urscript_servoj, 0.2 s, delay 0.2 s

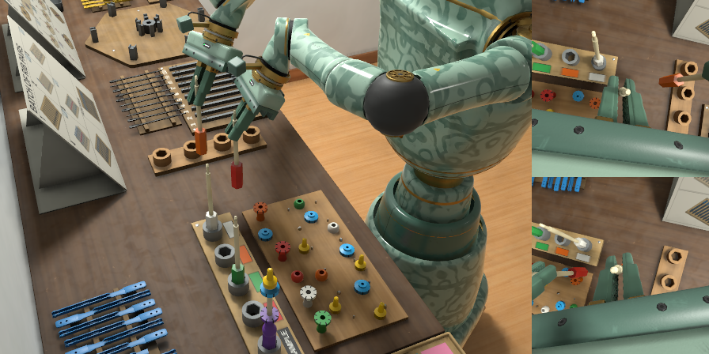R joints 101 39 -91 108 -135 79 25, 573 -107 1007, 49 24 -84, 44 -90 0, 8. L joints 105 15 -98 104 90 -98 -58, 534 2 988, 55 -2 -84, -3 -100 1, 8. Torso joints 292. Base. Camera 843 897 1706, -29 -69 -66, -92 39 0
servoj([1.7674, 0.6742, -1.5808, 1.8773, -2.3477, 1.3732, 0.4428]) # right
rq_move(237) # right
servoj([1.8341, 0.2575, -1.7087, 1.8205, 1.5772, -1.7102, -1.0172]) # left
rq_move(237) # left
set_torso([0.292])
set_base([0.000, 0.000, 0.0000])

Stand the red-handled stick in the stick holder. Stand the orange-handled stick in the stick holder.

servoj([1.7679, 0.6758, -1.5805, 1.8779, -2.3472, 1.3732, 0.4419]) # right
rq_move(255) # right
servoj([1.8344, 0.2566, -1.7085, 1.8207, 1.5777, -1.7108, -1.0163]) # left
rq_move(255) # left
set_base([-0.014, 0.095, -0.0033])
